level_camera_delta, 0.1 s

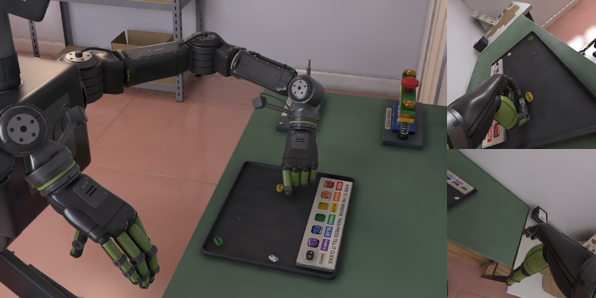R -152 577 658, 0 100 0, 94 0 -33, 96, tips 15 -12 123, 21 106 124, 4 106 125, -13 107 122, -28 104 102. L 150 786 1123, 0 100 -3, 18 3 98, 6, tips 18 -32 107, 18 -60 108, 6 -45 62, -10 -42 56, -22 -42 51. Base. Camera 789, 0 52 86, 100 0 0

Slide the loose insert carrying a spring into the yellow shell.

R500500500500500500500 L499500500500500500494t500495498i501504498m500500500r500500500l501500501 B500500500
